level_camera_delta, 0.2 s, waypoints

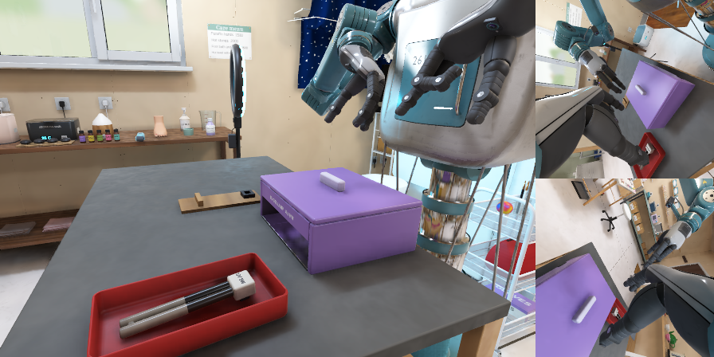R 143 58 554, -43 89 -16, 32 -2 -95, 94, tips 15 -8 124, 21 101 126, 4 101 125. L 205 26 371, -46 87 -17, 35 0 -94, 61, tips 15 5 124, 15 -99 125, 7 -44 74. Base. Camera 1100, 0 30 96, 100 0 0

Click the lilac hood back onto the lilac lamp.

done
